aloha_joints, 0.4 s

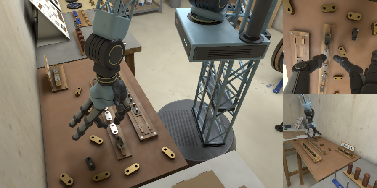R joints -43 36 3 115 -3 26 26, 483 436 80, 4 5 -100, 92 38 6, 20, tips 0 -23 176, 30 125 157, 0 21 178, -30 123 158. Torso joints 536. Camera 404 949 672, -4 -74 -67, -100 6 -1
[-0.752, 0.624, 0.055, 2.007, -0.056, 0.446, 0.458, 0.13, 0.000, -0.023, 0.176, 0.030, 0.125, 0.157, 0.000, 0.021, 0.178, -0.030, 0.123, 0.158, 0.536]

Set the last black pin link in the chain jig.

[-0.799, 0.742, 0.040, 1.754, -0.083, 0.585, 0.464, 0.13, 0.000, -0.023, 0.176, 0.030, 0.125, 0.157, 0.000, 0.021, 0.177, -0.030, 0.125, 0.157, 0.536]
